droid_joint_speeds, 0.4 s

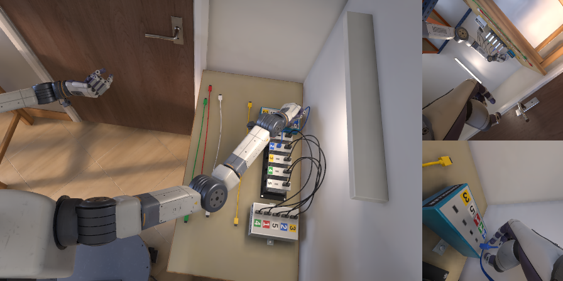R joints 25 53 14 45 17 -36 -29, 487 -870 881, -11 -67 -73, 96 -27 10, 11, tips 15 28 124, 15 66 125, 6 43 74, -10 40 66, -22 39 60. L joints 76 17 -104 73 42 32 -57, 633 -149 1009, 73 -67 11, 67 74 1, 11, tips 15 -29 124, 15 -65 126, 6 -43 74, -10 -40 66, -22 -39 59. Torso joints 702. Base. Camera -75 -459 2000, 40 -6 -91, -5 -100 4

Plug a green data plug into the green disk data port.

[-0.34, -0.10, 0.16, 0.69, -0.22, -0.42, 0.34, 0.88, 0.000, 0.000, 0.000, 0.000, 0.000, 0.000, 0.000, 0.000, 0.000, 0.000, 0.000, 0.000, 0.000, 0.000, 0.000, 0.00, 0.00, 0.00, 0.00, 0.00, 0.00, 0.00, 0.89, 0.000, 0.000, 0.000, 0.000, 0.000, 0.000, 0.000, 0.000, 0.000, 0.000, 0.000, 0.000, 0.000, 0.000, 0.000, 0.000, 0.000, 0.000, 0.000]
